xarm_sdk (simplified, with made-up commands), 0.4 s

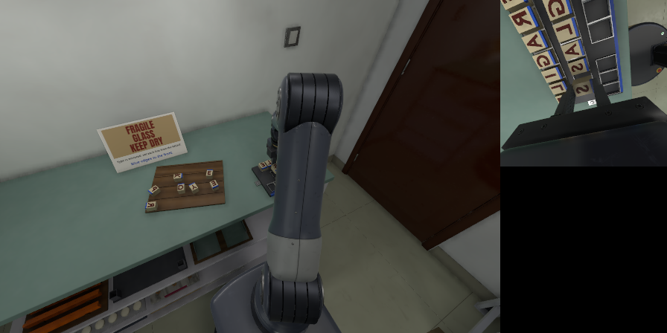R 469 -234 921, 0 0 -100, -100 1 0, 34. Base. Head -26 47. Camera 13 117 1522, 61 -31 -73, -45 -90 0
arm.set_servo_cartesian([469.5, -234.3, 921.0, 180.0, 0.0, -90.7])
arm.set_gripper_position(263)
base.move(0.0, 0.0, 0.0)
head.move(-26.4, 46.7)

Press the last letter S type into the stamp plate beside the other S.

arm.set_servo_cartesian([470.6, -233.7, 908.3, 180.6, 0.3, -90.7])
arm.set_gripper_position(186)
head.move(-26.3, 46.7)
